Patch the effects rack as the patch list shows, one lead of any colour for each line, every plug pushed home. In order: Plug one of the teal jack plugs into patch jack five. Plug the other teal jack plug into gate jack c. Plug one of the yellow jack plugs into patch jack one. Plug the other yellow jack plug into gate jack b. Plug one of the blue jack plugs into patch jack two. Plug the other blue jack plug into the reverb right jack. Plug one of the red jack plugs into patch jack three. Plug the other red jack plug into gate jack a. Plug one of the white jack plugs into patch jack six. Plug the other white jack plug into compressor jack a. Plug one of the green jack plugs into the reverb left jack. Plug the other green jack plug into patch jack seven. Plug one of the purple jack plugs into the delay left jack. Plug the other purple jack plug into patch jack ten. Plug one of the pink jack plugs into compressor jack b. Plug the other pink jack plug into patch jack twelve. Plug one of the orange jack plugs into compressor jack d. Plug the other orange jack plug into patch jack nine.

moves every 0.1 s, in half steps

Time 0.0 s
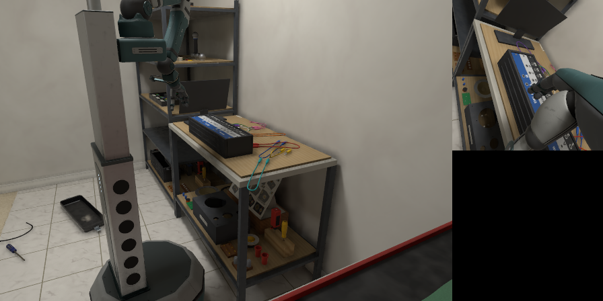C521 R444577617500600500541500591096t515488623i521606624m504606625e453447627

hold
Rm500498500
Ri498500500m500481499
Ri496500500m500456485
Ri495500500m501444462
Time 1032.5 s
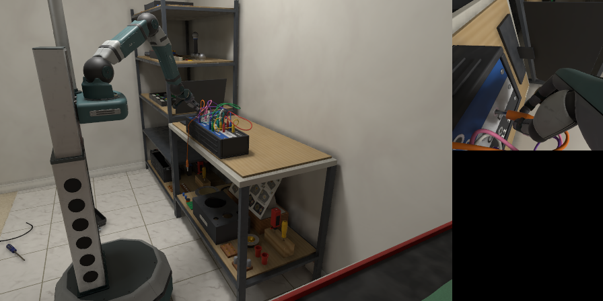C521 R465598686569571515483497598001t516535624i516557625m507545563e414482614

hold
hold
R500502500t502525490i505474487
R500504500t505538480i508462476m500500501
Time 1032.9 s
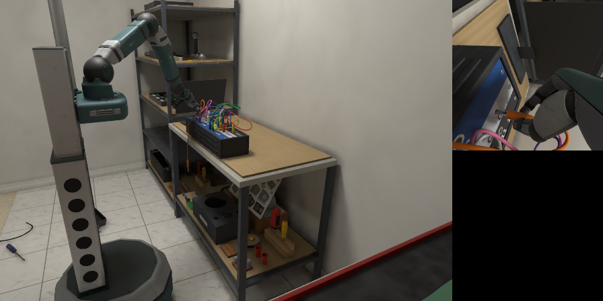C521 R465598686569571515482497598001t516535624i516557625m507545563e414482614

R500506500t505541477i509460473
R500508500t506542476i509459472
R500512498
R502516498
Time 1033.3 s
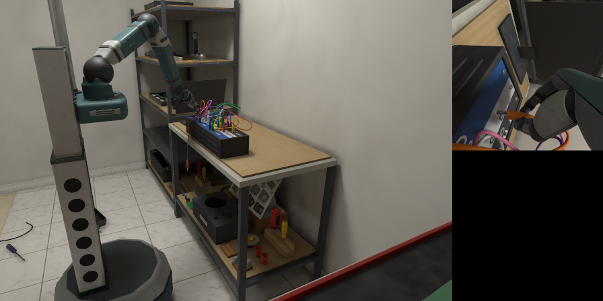C521 R465599686569570515482497598000t515536623i516557625m507545563e414483615

R501514496
hold
R498504498
R498504500
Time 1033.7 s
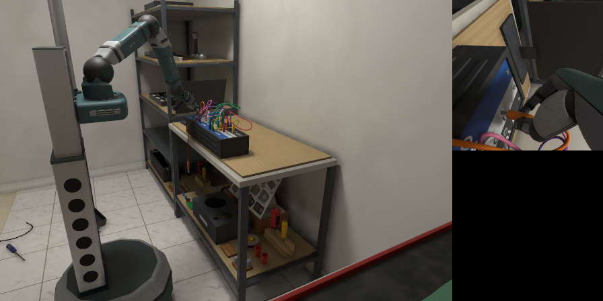C521 R465600686569570515483497598000t515536623i516557625m507545563e415484615

R500504500
R504504501
hold
hold
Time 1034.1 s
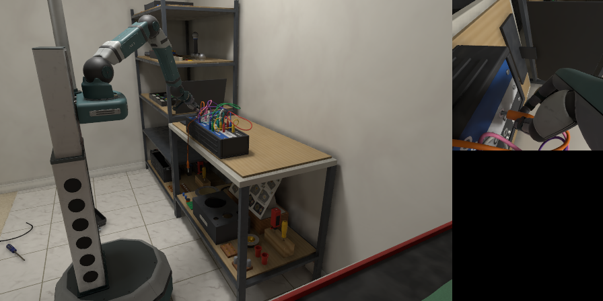C521 R465601686569570515483497598000t515536623i516557625m507545563e415484615

hold
hold
hold
hold
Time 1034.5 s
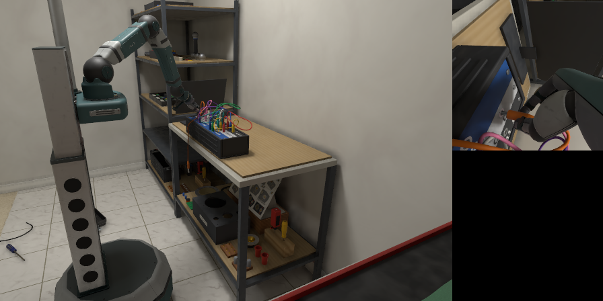C521 R465601686569570515483497598000t515536623i516557625m507545563e415484615

R500500500t507539478i509460473m500500499
R500498500t504530486i506469483
Rt501511497i502488496m500500499
Rt500499500i500501500m500500501
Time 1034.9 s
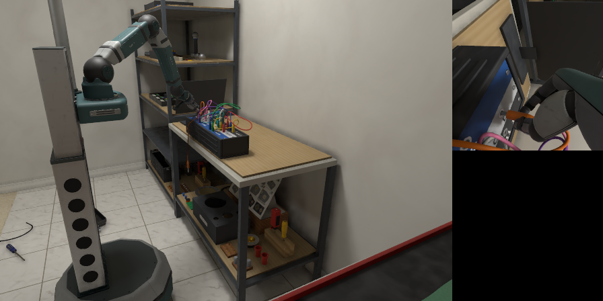C521 R465600686569571515483497598001t515535624i516557625m507545563e414484615

Rt500497500i500503500m500500501
Rt500497499i500504499
Ri500502500
R500496500
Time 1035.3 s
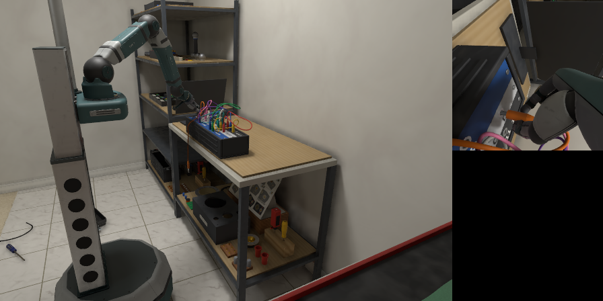C521 R465600686569571515483497598006t515532623i516561625m507545563e414484615

R500482500m500499502
R500468500500500502500t500500501i499501500m500498504
R498458498500506508500m500499503
R498458498503510515500m500500507
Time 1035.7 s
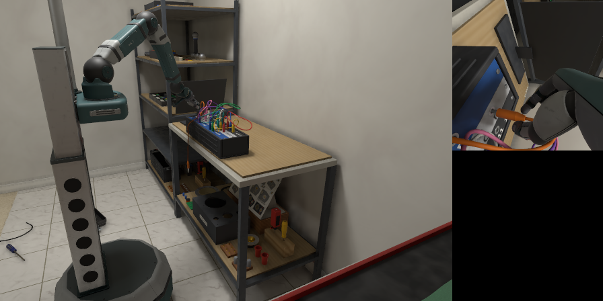C521 R465595686568572514484496599007t515531624i516562625m507543566e413479613

R498472498
hold
Rm499500502
Rt500504500i501495500m499500503
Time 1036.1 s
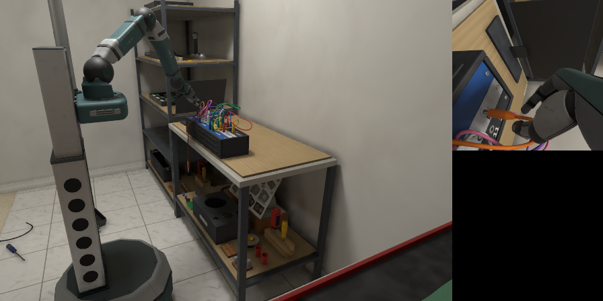C521 R465592685565575512487495599007t515531624i515563625m507544572e412476611

hold
Rt500504500
Rt500504500i500495500
Rt500504500i500495500
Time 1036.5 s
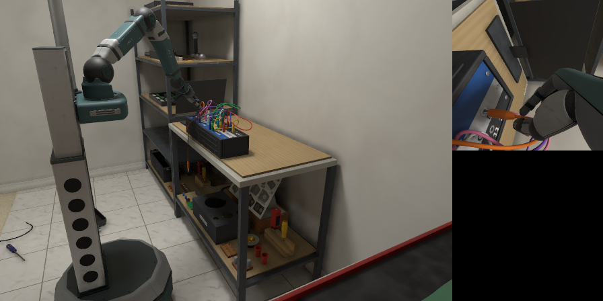C521 R465592685565575512487495599000t515536624i516557626m506544574e412477611

Rt500504500i500495500
Rt500504500i501494499
Rt500505500i501494499
Rt500506500i501494499
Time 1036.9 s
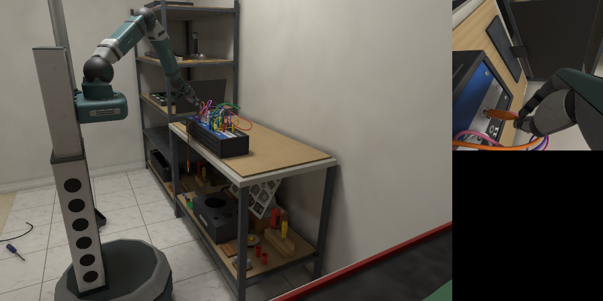C521 R465591685565575512487495599000t516537625i516554626m506544575e412476611

Rt499508499i500498499
Rt500511497i501490497m500500499
Rt502525490i504476490m500500497
Rt504536481i507464480
